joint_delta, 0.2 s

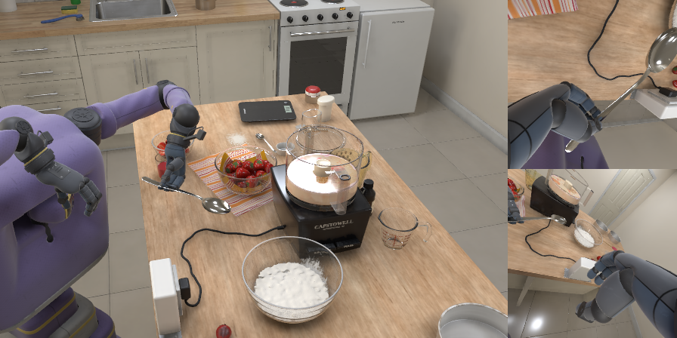R joints 135 24 -82 123 -86 88 -92, 365 -24 260, 0 0 -100, 97 26 0, 44, tips 17 11 106, 26 70 106, 7 70 106. L joints 82 85 -61 129 -56 68 -45, 386 234 167, 7 -98 -18, -3 -19 98, 0, tips 17 -33 105, 26 -45 106, 7 -45 106. Torso joints 297. Camera 1150 -587 948, -42 72 -55, 86 51 0

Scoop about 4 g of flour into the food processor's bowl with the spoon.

R500500500501500500501499t500500500i500499500m500499500 L531402510468431502647500t503478490i500515491m500508496
